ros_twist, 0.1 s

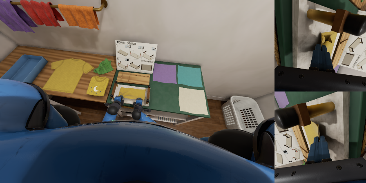R 391 28 44, 76 0 -65, -65 1 -76, 2. L 391 198 43, 75 -1 -66, 66 0 75, 2. Base. Head 8 64. Camera 91 9 824, 43 6 -90, 14 -99 0

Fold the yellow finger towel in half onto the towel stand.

right_twist: {linear: {x: -0.009, y: 0.002, z: -0.006}, angular: {x: 0.00, y: 0.00, z: 0.00}}
right_gripper: {position: 0.004}
left_twist: {linear: {x: -0.003, y: -0.004, z: -0.010}, angular: {x: 0.00, y: 0.00, z: 0.00}}
left_gripper: {position: 0.000}
cmd_vel: {linear: {x: 0.000, y: 0.000}, angular: {z: 0.00}}
head: {pan: 0.00, tilt: 0.00}
